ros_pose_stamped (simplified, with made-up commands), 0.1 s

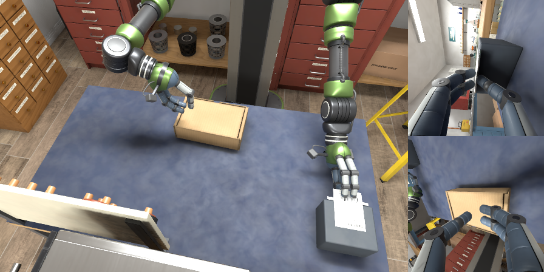R 589 -118 146, 0 49 -87, 0 -87 -49, 14, tips 0 -16 145, 12 15 146, -12 15 146. L 721 362 76, 98 21 0, 0 0 -100, 1, tips 0 9 146, 12 -9 147, -12 -9 147. Base. Camera 1080 101 764, -53 -18 -83, -27 96 -4
right_pose: {position: {x: 0.5890, y: -0.1182, z: 0.1465}, orientation: {x: -0.967, y: -0.002, z: 0.001, w: 0.255}}
right_gripper: {position: 0.0140}
right_thumb: {thumb_x: 0.0000, thumb_y: -0.0163, thumb_z: 0.1451}
right_index: {index_x: 0.0115, index_y: 0.0149, index_z: 0.1462}
right_middle: {middle_x: -0.0115, middle_y: 0.0148, middle_z: 0.1463}
left_pose: {position: {x: 0.7206, y: 0.3621, z: 0.0756}, orientation: {x: -0.549, y: 0.443, z: -0.446, w: 0.551}}
left_gripper: {position: 0.0010}
left_thumb: {thumb_x: 0.0000, thumb_y: 0.0091, thumb_z: 0.1459}
left_index: {index_x: 0.0115, index_y: -0.0092, index_z: 0.1472}
left_middle: {middle_x: -0.0115, middle_y: -0.0090, middle_z: 0.1470}
base: {forward: 0.0000, left: 0.0000, turn_left: 0.000}

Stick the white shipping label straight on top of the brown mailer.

right_pose: {position: {x: 0.5888, y: -0.1182, z: 0.1466}, orientation: {x: -0.967, y: -0.002, z: 0.001, w: 0.255}}
right_gripper: {position: 0.0143}
right_thumb: {thumb_x: 0.0000, thumb_y: -0.0165, thumb_z: 0.1452}
right_index: {index_x: 0.0115, index_y: 0.0150, index_z: 0.1462}
right_middle: {middle_x: -0.0115, middle_y: 0.0149, middle_z: 0.1463}
left_pose: {position: {x: 0.7192, y: 0.3621, z: 0.0803}, orientation: {x: -0.549, y: 0.443, z: -0.446, w: 0.551}}
left_gripper: {position: 0.0000}
left_thumb: {thumb_x: 0.0000, thumb_y: 0.0046, thumb_z: 0.1450}
left_index: {index_x: 0.0115, index_y: -0.0042, index_z: 0.1462}
left_middle: {middle_x: -0.0115, middle_y: -0.0046, middle_z: 0.1460}
base: {forward: 0.0000, left: -0.0001, turn_left: 0.000}
